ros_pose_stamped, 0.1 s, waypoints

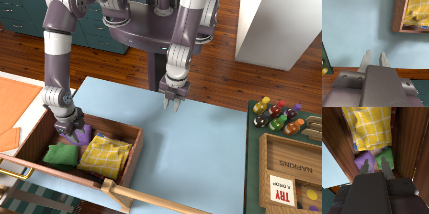R 584 -164 957, 12 0 -99, 99 0 12, 34. L 409 161 1045, 15 -1 -99, -13 -99 -1, 28. Base. Camera 809 225 1657, -53 -14 -84, -27 96 1
right_pose: {position: {x: 0.5841, y: -0.1645, z: 0.9568}, orientation: {x: 0.704, y: 0.707, z: 0.045, w: 0.043}}
right_gripper: {position: 0.0340}
left_pose: {position: {x: 0.4086, y: 0.1607, z: 1.0448}, orientation: {x: 0.995, y: -0.067, z: 0.076, w: 0.002}}
left_gripper: {position: 0.0283}
base: {forward: 0.0000, left: 0.0000, turn_left: 0.000}

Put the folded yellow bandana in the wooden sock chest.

right_pose: {position: {x: 0.5780, y: -0.1534, z: 0.9238}, orientation: {x: 0.704, y: 0.707, z: 0.051, w: 0.046}}
left_pose: {position: {x: 0.4089, y: 0.1610, z: 1.0447}, orientation: {x: 0.994, y: -0.072, z: 0.076, w: 0.003}}
base: {forward: 0.0000, left: -0.0002, turn_left: 0.000}
